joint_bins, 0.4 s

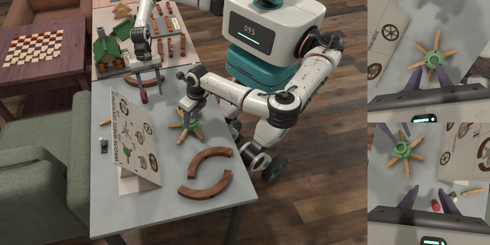R joints 97 66 -105 111 -83 65 -21, 448 -248 99, 12 27 -95, 90 -43 -1, 66. L joints 89 15 -97 100 -93 74 6, 410 -29 78, 4 -15 -99, -98 -20 -1, 45. Torso joints 223. Base. Camera 852 521 910, -38 -52 -77, -77 64 -5

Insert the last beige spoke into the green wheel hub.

118 118 134 77 129 117 143 132 128 103 125 103 128 138 184 89 133 128 128 128
